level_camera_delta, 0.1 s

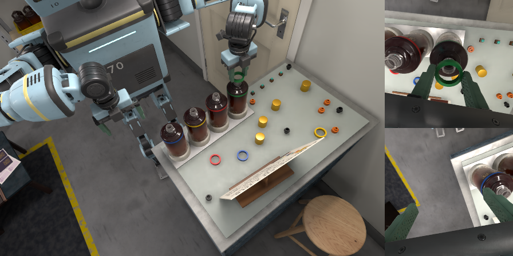R -308 622 412, 0 100 1, 89 0 46, 110. L 77 662 612, 0 100 0, 89 0 46, 44. Base. Camera 910, -12 85 51, 99 14 0

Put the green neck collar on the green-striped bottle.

R500500500 L500503500500500500490 B500500500
